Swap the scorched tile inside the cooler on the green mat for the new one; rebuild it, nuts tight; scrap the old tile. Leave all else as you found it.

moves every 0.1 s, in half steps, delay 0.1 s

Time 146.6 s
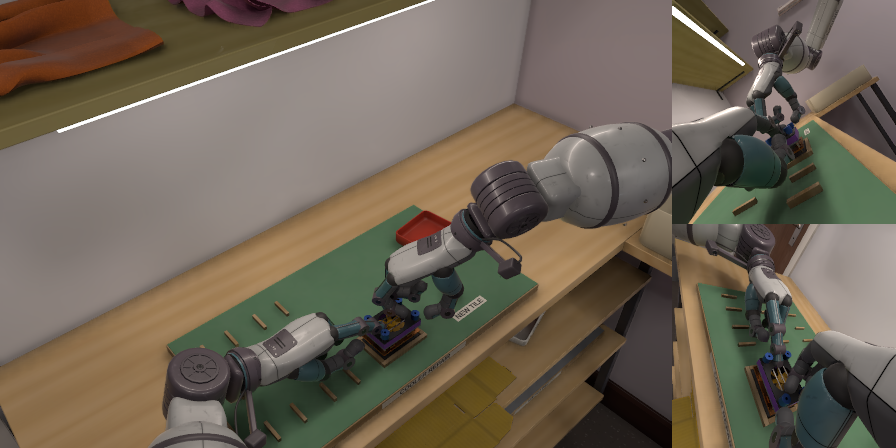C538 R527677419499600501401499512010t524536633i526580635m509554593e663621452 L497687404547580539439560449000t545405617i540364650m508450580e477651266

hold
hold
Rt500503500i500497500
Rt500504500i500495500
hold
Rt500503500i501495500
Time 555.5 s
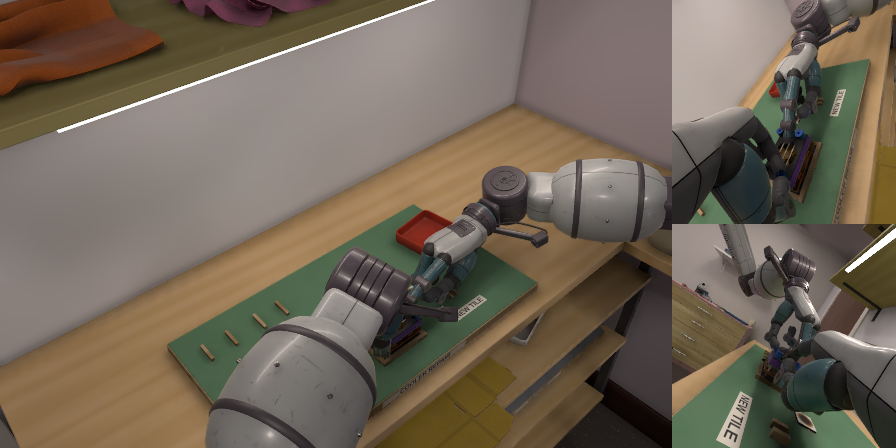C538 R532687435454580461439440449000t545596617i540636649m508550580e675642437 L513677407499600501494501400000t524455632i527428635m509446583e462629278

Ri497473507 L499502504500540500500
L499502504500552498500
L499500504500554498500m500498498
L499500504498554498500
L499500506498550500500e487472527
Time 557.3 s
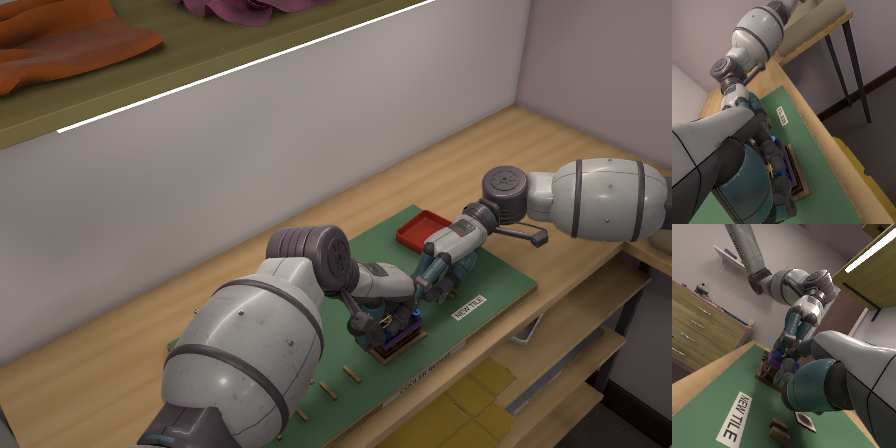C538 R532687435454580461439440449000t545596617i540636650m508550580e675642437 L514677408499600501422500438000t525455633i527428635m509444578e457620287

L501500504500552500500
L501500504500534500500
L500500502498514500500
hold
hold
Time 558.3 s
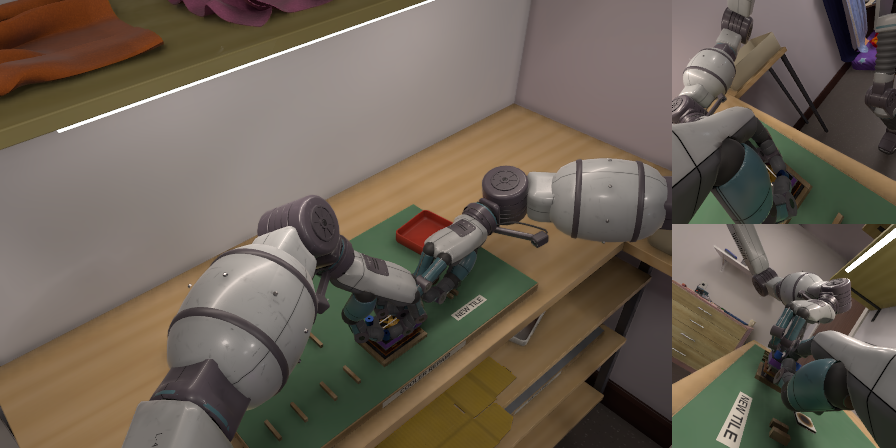C538 R532687435454580461439440449000t545596617i540636650m508550580e675642437 L514677409500600501402500479000t526455633i527428636m509444578e459620299

L502500502498556500500t500484491i504518489
L502500502498552500500
L502500502498534500500
hold
hold
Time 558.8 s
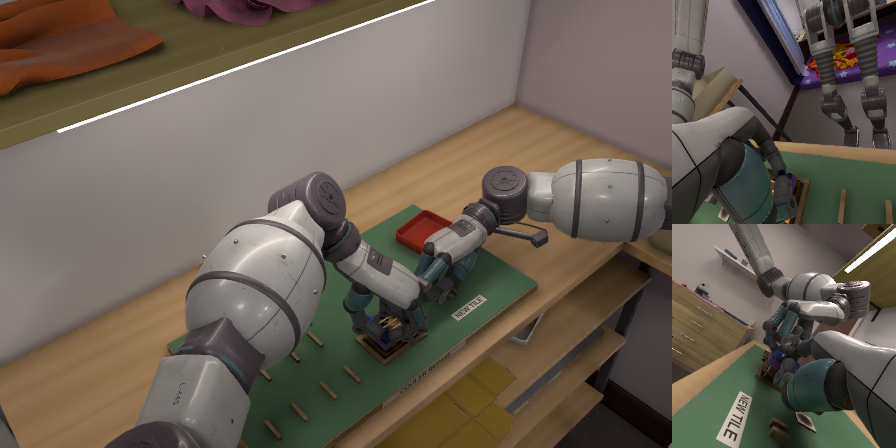C538 R532687435454580461439440449000t545596617i540636650m508550580e675642437 L515677409500600501402500518000t526455633i527428636m509444578e462619311

hold
Lt500492496i502509495
Ri496475506 Lt501500500i500501500
Lt500501500i500499500
hold
Lt499500499i500499499
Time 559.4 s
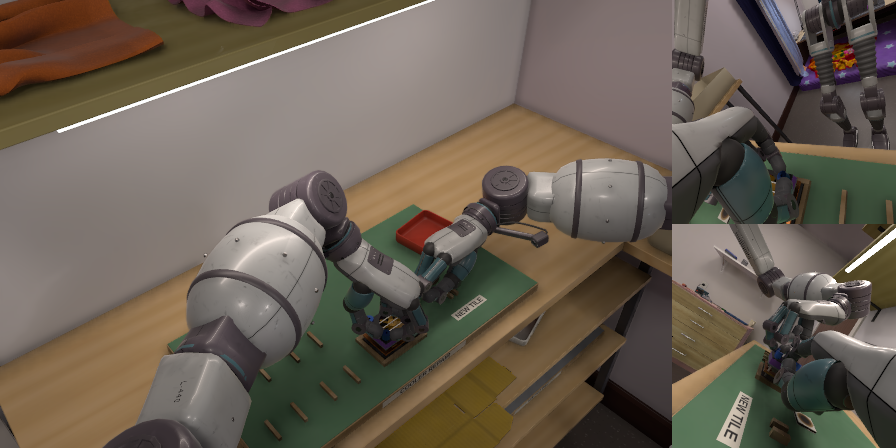C538 R533687435454580461439440449000t545596617i540636650m508550580e675642437 L515677409500600500402500518001t527457633i527427636m509444578e462619312

Lt499500499
Ri498475506 L498502502t499504500i499495500m500500501
Lt498507501i499492500m500501506
Lt498508500i499494500m500501507
Lt499503500m500500507
Lm500500507
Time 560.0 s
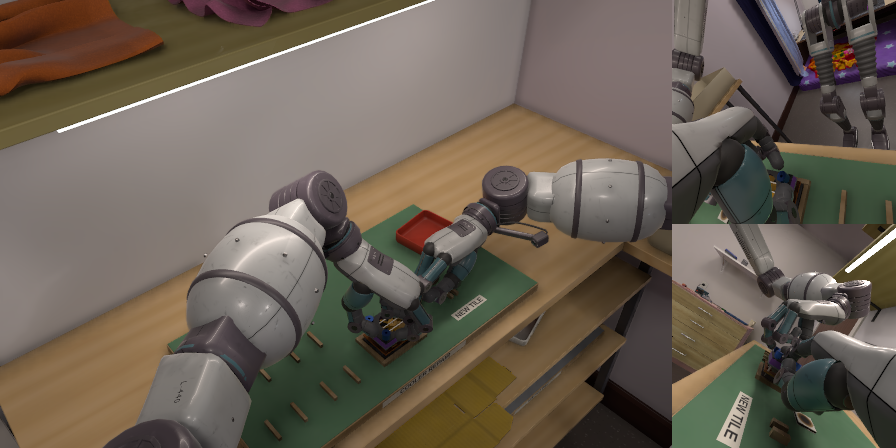C538 R533687435454580461439440449000t545596617i540636650m508550580e675642437 L515677409500600500402500518012t525465633i526420635m509445584e462619312

Lt500498500m500500507
Lm499501506
hold
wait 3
L498504502
hold
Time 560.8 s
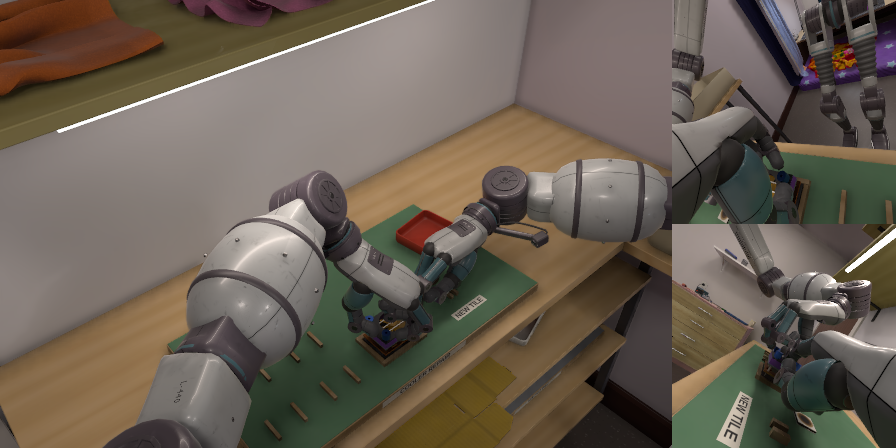C538 R533687435454580461439440449000t545596617i540636650m508550580e675642437 L515677409500600500402500518010t525463633i526420635m508446593e462619312

hold
hold
L498484502
L496468501500496500500e491480496
Ri498475506 L496468501500476500500e485482476
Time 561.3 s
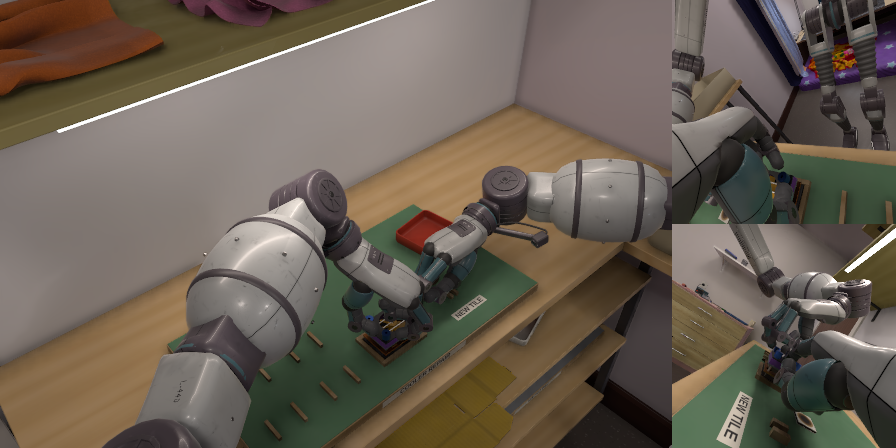C538 R533687435454580461439440449000t545596617i540636650m508550580e675642437 L515675409500600500402500518010t525463633i526420635m508446593e462618312

L496486501500454500500e483494452
L496502499500438500500e483506434
L496500501502430500500
L496500501502428498500
L498504498502428498500
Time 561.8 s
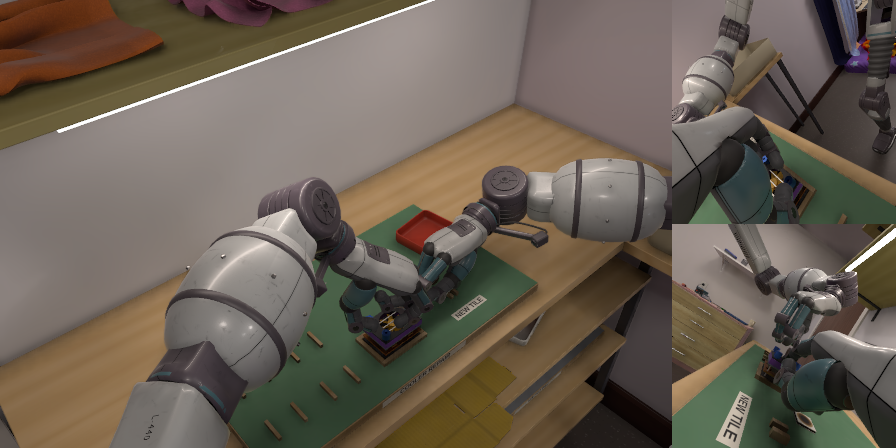C538 R532687435454580461439440449000t545596617i541636650m508550580e675642437 L514672408499600500404499473010t525463633i526420635m508446593e458616301

L496506499502428500500
Ri497475506 L496504499502428500500e490496439
L496504501502428500500
L498504500502428500500
L498506500502430500500
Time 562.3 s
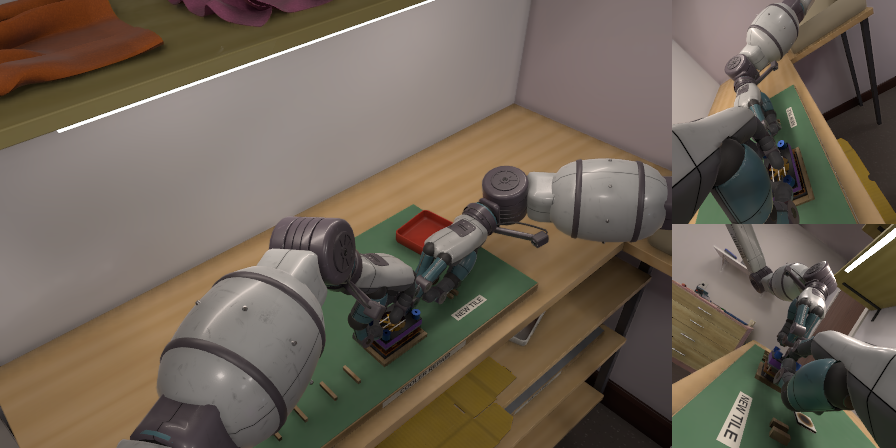C538 R533687435454580461439440449000t545596617i540636650m508550580e675642437 L513672408499600500437499422010t525463633i526420635m508446593e456616286

L498506498502430500500
L496506501502428500500
L496506501502432500500
L498504502502454500500
hold
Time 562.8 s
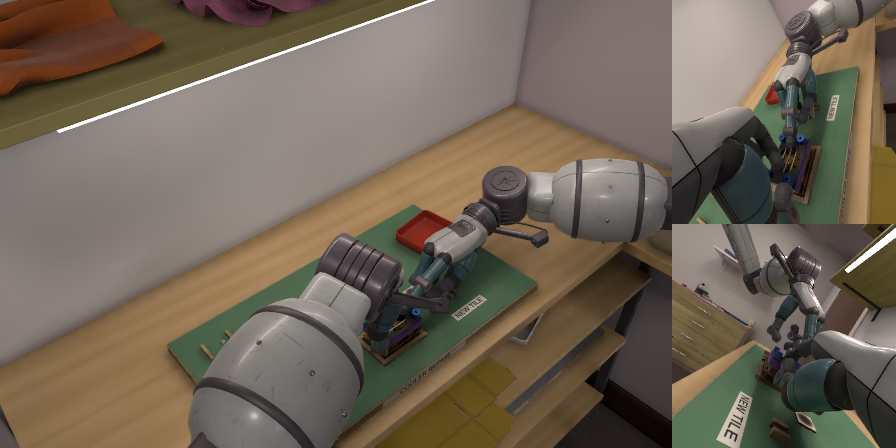C538 R533687435454580461439440449000t545596617i540636650m508550580e675642437 L513673407500600500490500400010t525463633i526420635m508446593e458623279

hold
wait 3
L498504500
hold
hold
hold
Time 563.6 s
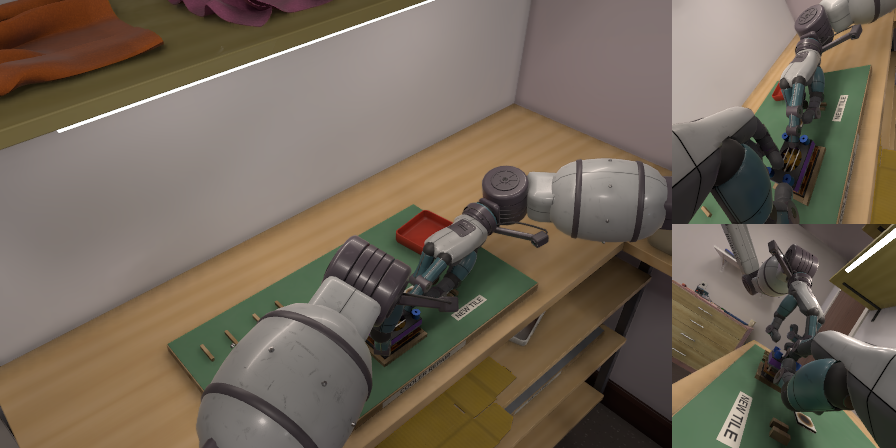C538 R533687435454580461439440449000t545596617i540636650m508550580e675642437 L513673407500600501494501400010t525463633i526420635m508446593e459625279

L498518502
L498530502
L500528502
hold
hold
L498502502
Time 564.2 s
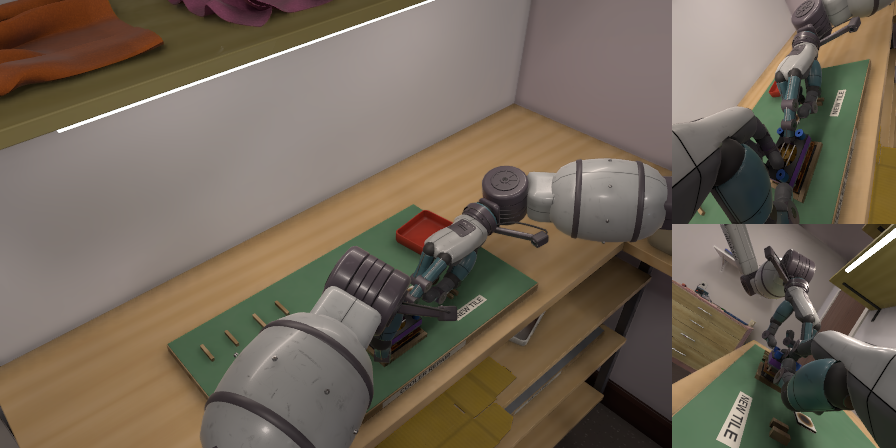C538 R533687435454580461439440449000t545596617i540636650m508550580e675642437 L513677407500600501494501400010t525463633i526420635m508446593e460626278

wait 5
L498500502t500498500i501504500
Lt500496500i501505500
Li501505500
Li500505500
Lt499498500i500505500
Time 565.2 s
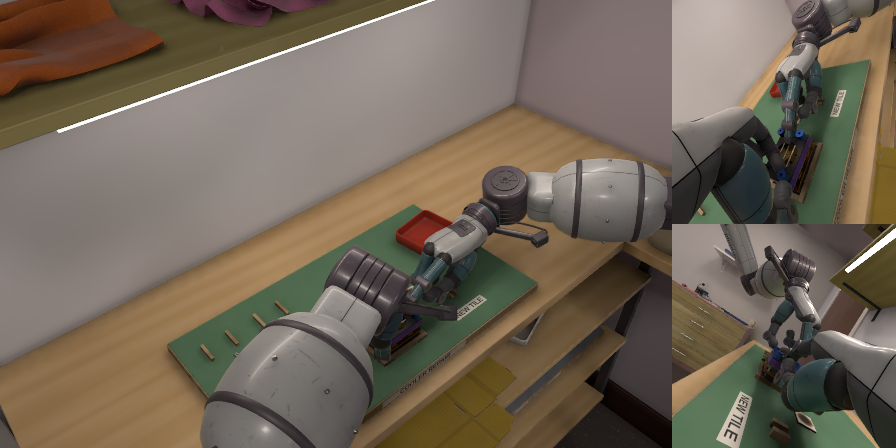C538 R533687435454580461439440449000t545596617i540636650m508550580e675642437 L513677407500600501494501400004t525460633i527424636m508446593e460626278

Lt499498500i500505500
Lt500497500i500500499
Lt500496500i500499499
Lt500496500
L498502502t501498498i501505498m500500499
Lt501492495i502512495m501500497
Lt502486492i503518491m501501496
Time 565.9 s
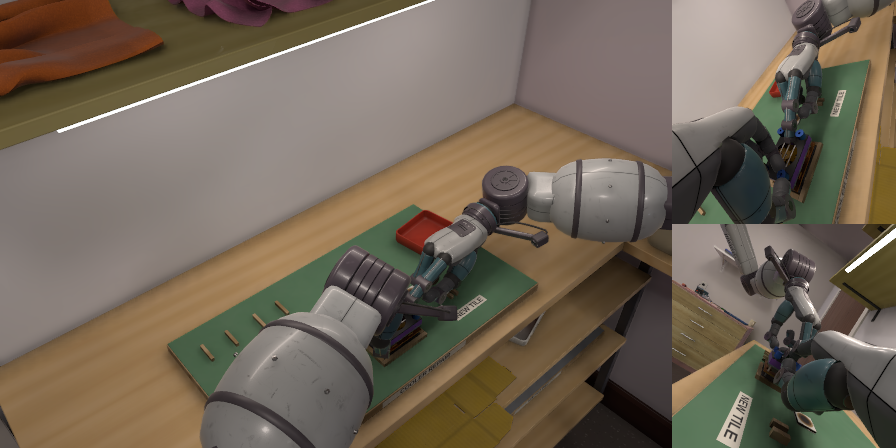C538 R533687435454580461439440449000t545596617i540636650m508550580e675642437 L513677407500600501494501400000t524456634i527426635m508446593e460626278

Lt502484492i503518491m500500496
Lt502484492m500500496
Lm500500496
Li498517490m500500496
Lm500500496
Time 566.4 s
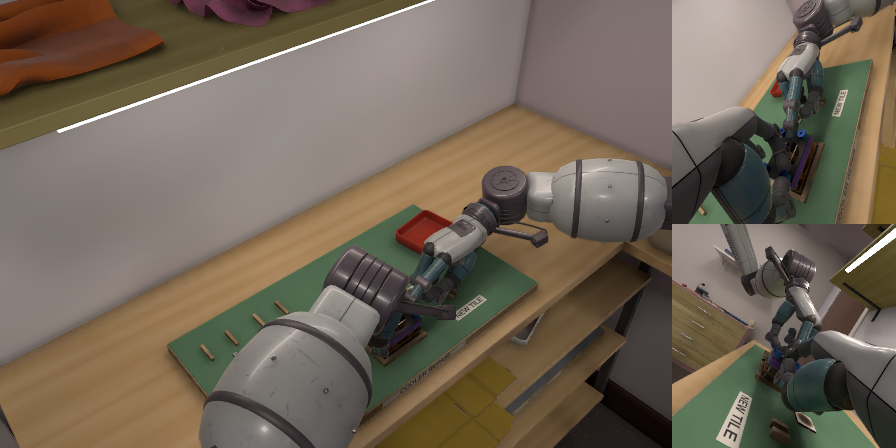C538 R532687435454580461439440449000t545596617i540636650m508550580e675642437 L512677408500600501495501400000t524455632i535430636m509446587e460626278

L502504502500504500500
L498504502500522500500t505484492i501518489m500500496
L498504502498540500500e483466505
L498504502498552500500
L501504504498554500500m500499498
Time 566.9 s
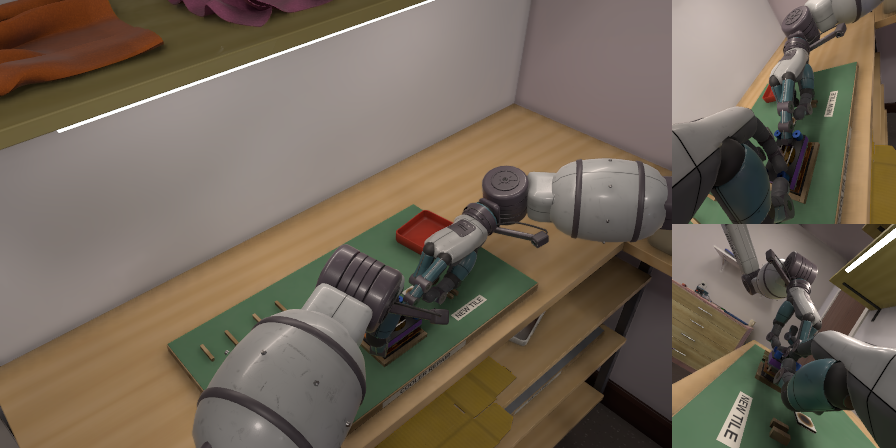C538 R533687435454580461439440449000t545596617i540636650m508550580e675642437 L513677408499600501481501402000t523455633i529429636m509446581e458623279

L503504504500556500500
L502504502500552498500
L502504502500534498500
hold
L502504500498504500500
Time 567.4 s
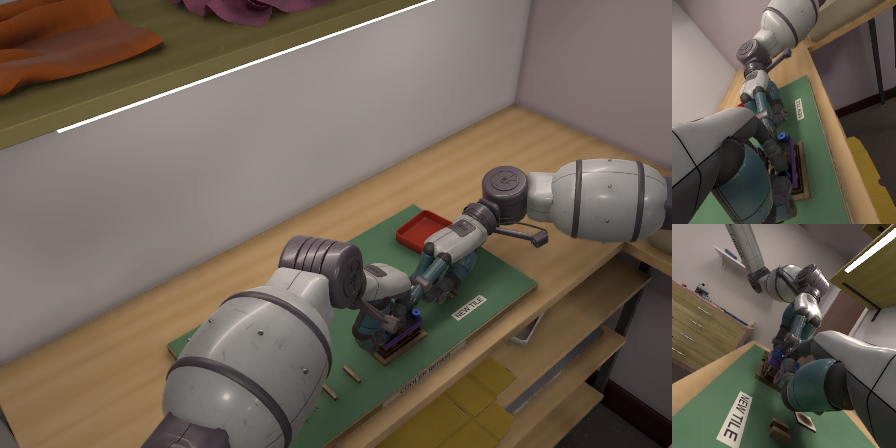C538 R532687435454580461439440449000t545596617i540636650m508550580e675642437 L513677408499600501443501418000t525456633i529429636m509445579e456617283

hold
hold
L504504499500522500500
L504504499500542500500
L504504499498554500500
